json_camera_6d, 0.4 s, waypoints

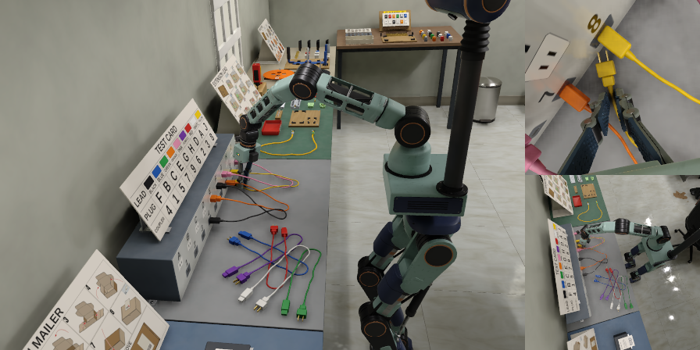R -81 33 1897, -13 84 52, 71 -29 64, 13. Base. Camera 968, -7 -87 -48
{"arm": {"position": [-0.081, 0.033, 1.897], "rotation": [-0.689, -0.455, 0.564, 0.714, -0.290, 0.638], "gripper": 0.013}, "base": [0.000, 0.000, 0.000]}

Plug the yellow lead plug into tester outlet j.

{"arm": {"position": [-0.081, 0.033, 1.897], "rotation": [-0.689, -0.455, 0.564, 0.714, -0.290, 0.638], "gripper": 0.000}, "base": [0.000, 0.000, 0.000]}
